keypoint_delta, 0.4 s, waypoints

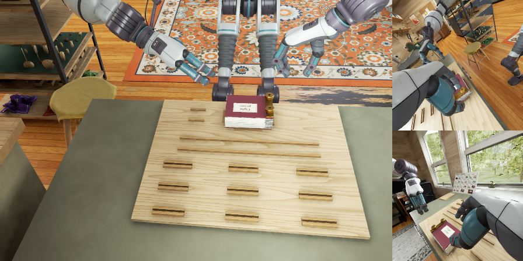R -12 585 842, 71 70 14, 34 -16 -93, 50, tips 21 23 153, 30 93 154, 6 93 154. L 252 595 838, -1 100 -1, 97 1 -23, 34, tips 22 -31 153, 34 -85 154, 9 -85 154. Base. Camera 772, -4 70 71, 100 5 0

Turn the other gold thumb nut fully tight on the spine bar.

done
